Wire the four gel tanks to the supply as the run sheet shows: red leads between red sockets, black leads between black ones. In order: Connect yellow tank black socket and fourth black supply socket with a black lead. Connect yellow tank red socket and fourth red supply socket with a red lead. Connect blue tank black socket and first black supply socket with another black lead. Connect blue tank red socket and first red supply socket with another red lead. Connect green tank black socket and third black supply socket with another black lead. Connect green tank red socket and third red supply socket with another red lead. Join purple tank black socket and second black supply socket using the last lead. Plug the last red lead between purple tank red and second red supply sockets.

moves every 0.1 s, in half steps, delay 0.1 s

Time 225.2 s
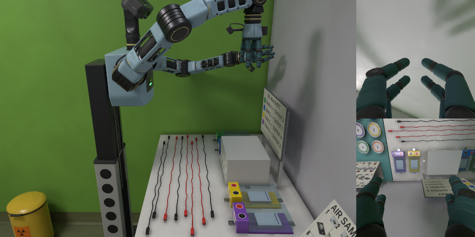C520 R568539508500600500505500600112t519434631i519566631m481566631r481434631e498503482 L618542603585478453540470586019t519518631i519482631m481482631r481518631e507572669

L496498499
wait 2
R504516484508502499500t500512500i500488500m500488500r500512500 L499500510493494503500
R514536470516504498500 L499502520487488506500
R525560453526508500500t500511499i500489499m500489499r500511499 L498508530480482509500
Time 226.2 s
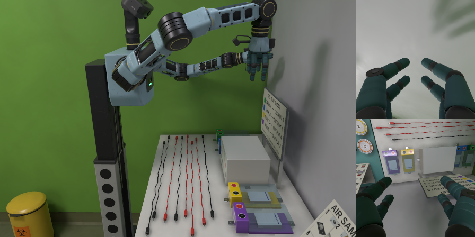C520 R573550500501598517510483598079t519453631i519549631m481549631r481451631e499511473 L618544610591479465532483593019t519518631i519482631m481482631r481518631e505578667

R517628440545518496500t500512500i500488500m500488500r500512500 L489542565467468522500
R510632447543520496500t500512500i500488500m500488500r500512500 L487552567468468524500
R502634454543522496500t500512500i500488500m500488500r500512500 L487558567470468526500
R493636461543524496500t500512500i500488500m500488500r500512500 L483566564470468528500
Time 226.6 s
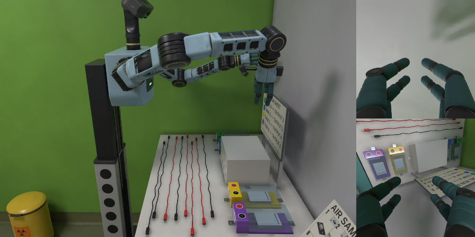C520 R577567492504592538517462591053t519467631i519536631m481536631r481464631e498524460 L618550619597484482518501598019t519518631i519482631m481482631r481518631e501586665

R486638468541526494500t500505500i500488500m500488500r500512500 L481570564471470530500
R478638473539528495500t500505500i500494500m500494500r500506500 L477578563471470530500
R471638480539530495500i500494500m500494500r500506500 L475582563473472533500
R462636484537532495500t500504499i500494498m500494498r500506498 L471588561473472533500
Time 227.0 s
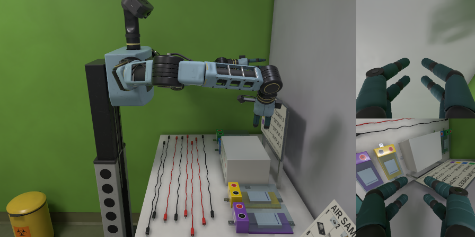C520 R576592485513579560528439574026t519479631i519522631m481522631r481478631e492538451 L615562630600501502498520598019t519518631i519482631m481482631r481518631e497590664

R455636490535534497500t500510496i500484494m500484494r500516494 L470590558475474535500
R449632493531538496500t500500501i500499500m500499500r500501500 L466594558475474535500
R442628496529540498500t500497502 L460598555475474537500
R436622497524542499500t500495502 L456600552475474537500
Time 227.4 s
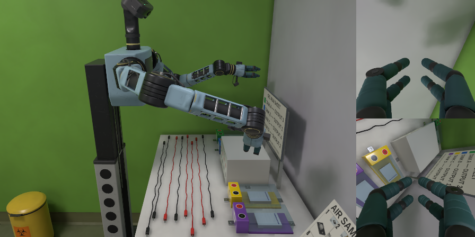C520 R571614483527566571539426555009t519487629i519512628m481512628r481488628e484549445 L611577640597520514480532593019t519518631i519482631m481482631r481518631e493593665

R431616500520544503500 L455602550474476539500
R427608502516546504500 L451604550475476537500
R423602501511548508500 L449606547474476539500
R419594503505548509500 L445608545474476539500
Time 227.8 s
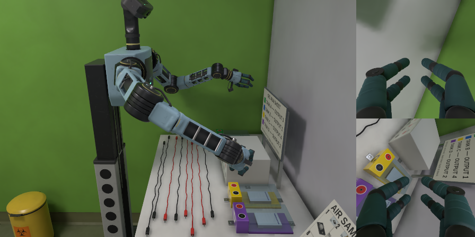C520 R561633483543557570549420534020t519482631i519517631m481517631r481483631e474557442 L604594648588542522461538584019t519518631i519482631m481482631r481518631e489595666

R417588502498546512500 L442608542474476539500
R417580504492544517500 L438606540475476537500
R418574507487542522500 L434608539475476537500
R421566513482536526500 L430606539475476537500
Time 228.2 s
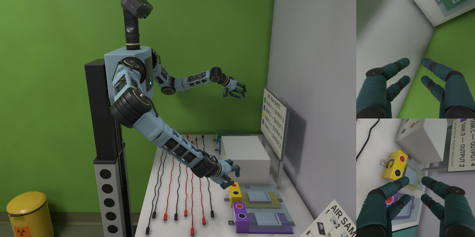C520 R549647483557559557561423519020t519482631i519518631m481518631r481482631e466560440 L595611655574562525443539572019t519518631i519482631m481482631r481518631e484597666

R425560516478532529500 L426606536475476537500
R434554521473526533500 L425604534475476537500
R444548522473522535500 L423604532475474535500
R456544522473516537500 L419602529473474535500
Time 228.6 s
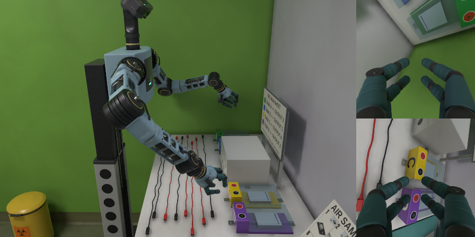C520 R538657485556573539575435514020t519482631i519518631m481518631r481482631e462560439 L584629661557579524427535558019t519518631i519482631m481482631r481518631e479599667

R467542520472514539500 L415602526473472535500
R480540515472514540500 L414600524475472535500
R488538510474516541500e562524521 L410596524475470533500
R497536504476518541500 L408594521475470533500
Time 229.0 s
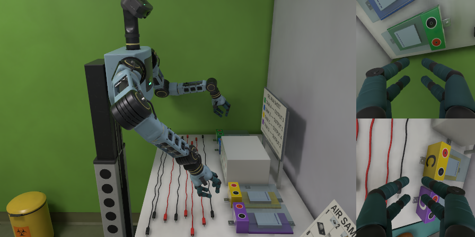C520 R532664487545586525586451514020t519482631i519518631m481518631r481482631e468562441 L573644665540590519415528544019t519518631i519482631m481482631r481518631e474601667

R504534499480520542500 L406592521475470531500
R509530495482522542500 L402590519477468531500
R509528495484522540500 L403586515477468531500
R508522499489522537500 L409576513480470527500
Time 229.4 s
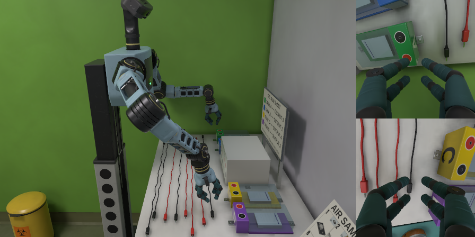C520 R532671487523597508597476509020t519482631i519518631m481518631r481482631e478565445 L556661669518598510404515524019t519518631i519482631m481482631r481518631e469603666

R506518501491518533500 L420564511482474524500
R504512503494514525500 L436548507487478518500
R502508502495510520500 L453534505492484513500
L471520502495490507500
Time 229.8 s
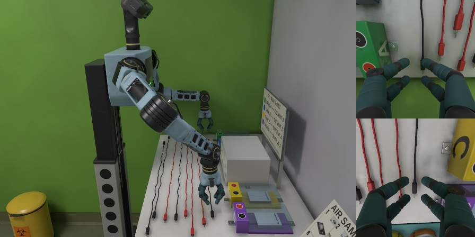C520 R533675487505600501600495499020t519482631i519518631m481518631r481482631e486568450 L543672670504600502400503508019t519518631i519482631m481482631r481518631e465605664

R498502500497504506500 L484510502
R498500500
hold
hold
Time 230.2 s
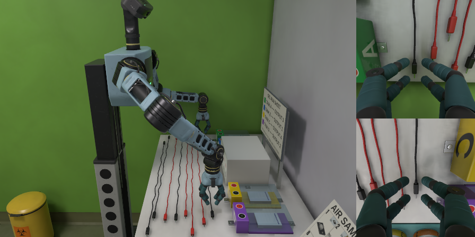C520 R533675487500600500600500497020t519482631i519518631m481518631r481482631e489569451 L539675671500600500400500504019t519518631i519482631m481482631r481518631e464605664

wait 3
R496498497 L500498500
hold
hold
R498500500
hold
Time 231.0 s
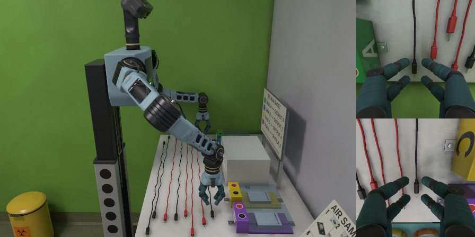C520 R533675487500600500600500496020t519482631i519518631m481518631r481482631e488569451 L539675671500600500400500504019t519518631i519482631m481482631r481518631e464605664

hold
R498514500 L500514500
R500528498 L502528498
R500542498 L503542496
R502546498 L503548496
R500544498 L501546496
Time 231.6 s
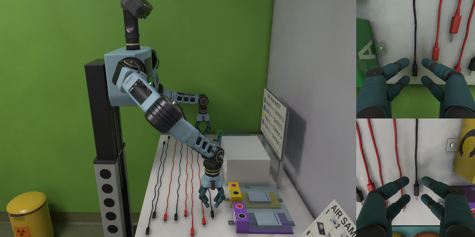C520 R533679487500600500600500496020t519482631i519518631m481518631r481482631e489571452 L540678671500600500400500504019t519518631i519482631m481482631r481518631e465606663

R500536500 L498538498
R498528500 L498528500
R498520500 L498522500
R498512500
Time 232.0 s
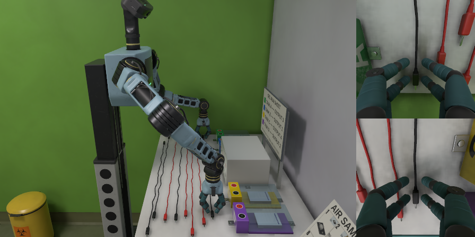C520 R533685486500600500600500496020t519482631i519518631m481518631r481482631e491574455 L540685670500600500400500503019t519518631i519482631m481482631r481518631e467607661

R498506500 L498506500
hold
Rt500505500i500496500m500495500r500505500 Lt500496500i500504500m500504500r500496500
hold
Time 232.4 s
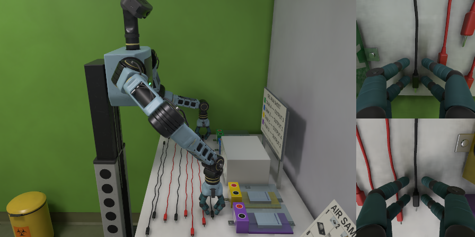C520 R533687486500600500600500496019t519482631i519518631m481518631r481482631e491575456 L540686670500600500400500504019t519517631i519482631m481482631r481518631e468607660

R500502500t500505500i500495500 Lt500496500i500504500m500504500r500496500
Rt500505500i500495500m500495500r500505500 Lt500496500i500504500m500504500r500496500
Rt500505500i500495500m500500501r500500501 Lt500496500i500504500m500504500r500496500
Rt500505500i500495500m500501500r500499500 Lt500496500i500504500m500504500r500496500
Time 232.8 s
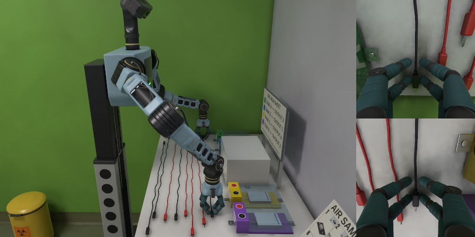C520 R533687486500600500600500496009t519487631i519513631m481514631r481486631e491575456 L540686670500600500400500504011t519513631i519486631m481486631r481514631e468607660

Rt500505500i500495500m500501500 Lt500496500i500504500m500499500r500501500
Rt500505500i500495500 Lt500496500i500504500m500499500r500501500
Rt500505500i500495500 Lt500496500i500504500
Rt500506500i500494500r500501500 L498504500500500502500t500496500i500504500
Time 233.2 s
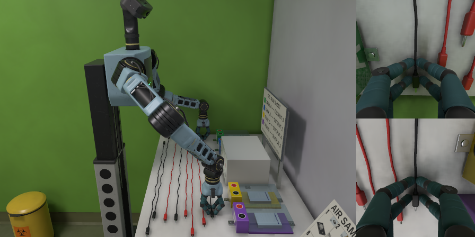C520 R533686486500600500600500496000t519492632i519508631m481514631r481486631e491575456 L540686670500600500400500504001t519508631i519490631m481487631r481514631e468607660

R500504500500500500500t500507499i500493499 Lt500495500i500505500
Rt500509496i500488495m500490497r500510497 Lt500495500
Rt500522487i500469480m500470484r500529484 Lt500497499i500502499m500501500
Rt500533476i500456462m500457468r500542468 L500506500t500486492i500521489m500520491r500480491
